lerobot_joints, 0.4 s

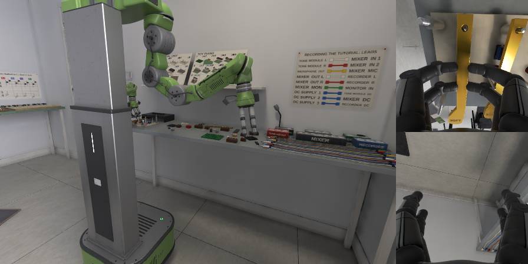R joints 92 -10 59 72 126 140 21, 64 -648 942, -1 -20 -98, 98 21 -5, 126, tips 18 -74 147, 18 74 147, -18 74 147, -18 -74 147. L joints 27 -3 61 39 140 118 -158, 488 409 827, 0 0 -100, -1 -100 0, 13, tips 18 15 130, 18 -14 130, -18 -14 130, -18 15 130. Torso joints 725. Base. Camera -691 -776 1107, 88 42 -24, 43 -90 2
{"right_j1.pos": 92.3, "right_j2.pos": -10.5, "right_j3.pos": 59.3, "right_j4.pos": 72.2, "right_j5.pos": 125.8, "right_j6.pos": 140.5, "right_j7.pos": 21.1, "right_grip.pos": 100, "right_thumb_x.pos": 18.4, "right_thumb_y.pos": -73.8, "right_thumb_z.pos": 146.7, "right_index_x.pos": 18.4, "right_index_y.pos": 73.7, "right_index_z.pos": 146.7, "right_middle_x.pos": -18.4, "right_middle_y.pos": 73.7, "right_middle_z.pos": 146.7, "right_ring_x.pos": -18.4, "right_ring_y.pos": -73.7, "right_ring_z.pos": 146.7, "left_j1.pos": 27.5, "left_j2.pos": -3.4, "left_j3.pos": 60.8, "left_j4.pos": 38.6, "left_j5.pos": 140.2, "left_j6.pos": 118.2, "left_j7.pos": -158.1, "left_grip.pos": 10, "left_thumb_x.pos": 17.5, "left_thumb_y.pos": 15.2, "left_thumb_z.pos": 129.6, "left_index_x.pos": 18.4, "left_index_y.pos": -13.5, "left_index_z.pos": 129.7, "left_middle_x.pos": -18.4, "left_middle_y.pos": -13.7, "left_middle_z.pos": 129.9, "left_ring_x.pos": -18.4, "left_ring_y.pos": 15.0, "left_ring_z.pos": 130.3, "t1.pos": 725.1, "forward.pos": 0.0, "left.pos": 0.0, "turn_left.pos": 0.0}

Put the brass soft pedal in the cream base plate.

{"right_j1.pos": 92.3, "right_j2.pos": -10.4, "right_j3.pos": 59.2, "right_j4.pos": 72.2, "right_j5.pos": 125.9, "right_j6.pos": 140.5, "right_j7.pos": 21.1, "right_grip.pos": 100, "right_thumb_x.pos": 18.4, "right_thumb_y.pos": -73.8, "right_thumb_z.pos": 146.7, "right_index_x.pos": 18.4, "right_index_y.pos": 73.6, "right_index_z.pos": 146.7, "right_middle_x.pos": -18.4, "right_middle_y.pos": 73.6, "right_middle_z.pos": 146.7, "right_ring_x.pos": -18.4, "right_ring_y.pos": -73.6, "right_ring_z.pos": 146.7, "left_j1.pos": 27.6, "left_j2.pos": -3.4, "left_j3.pos": 60.7, "left_j4.pos": 38.5, "left_j5.pos": 140.1, "left_j6.pos": 118.2, "left_j7.pos": -158.4, "left_grip.pos": 0, "left_thumb_x.pos": 18.6, "left_thumb_y.pos": 0.3, "left_thumb_z.pos": 119.6, "left_index_x.pos": 19.4, "left_index_y.pos": 11.3, "left_index_z.pos": 112.7, "left_middle_x.pos": -17.4, "left_middle_y.pos": 10.4, "left_middle_z.pos": 111.9, "left_ring_x.pos": -17.4, "left_ring_y.pos": -10.9, "left_ring_z.pos": 111.4, "t1.pos": 725.2, "forward.pos": 0.0, "left.pos": 0.0, "turn_left.pos": 0.0}
